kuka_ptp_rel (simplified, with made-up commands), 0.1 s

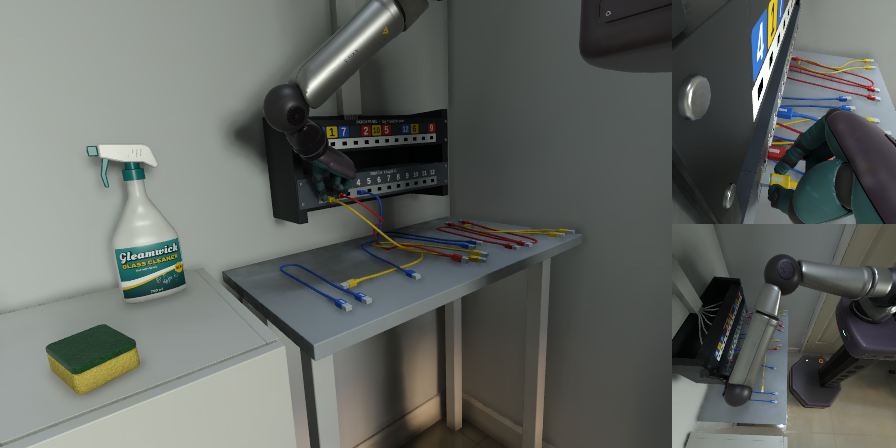R joints -9 84 46 70 82 -88 9, 613 176 937, 51 -9 -85, -16 -99 1, 2, tips 14 36 124, 16 60 126, 6 45 62, -10 43 56, -22 42 51. Torso joints 870. Base. Camera -43 588 1031, 82 -53 -20, -56 -83 -8

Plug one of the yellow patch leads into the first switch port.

PTP_REL {A1 0.00, A2 -0.09, A3 0.03, A4 0.33, A5 0.03, A6 -0.08, A7 0.27}
GRIP(5.0)
SET_thumb({thumb_x -0.3, thumb_y -2.1, thumb_z 0.0})
SET_index({index_x 0.2, index_y 2.2, index_z 0.0})
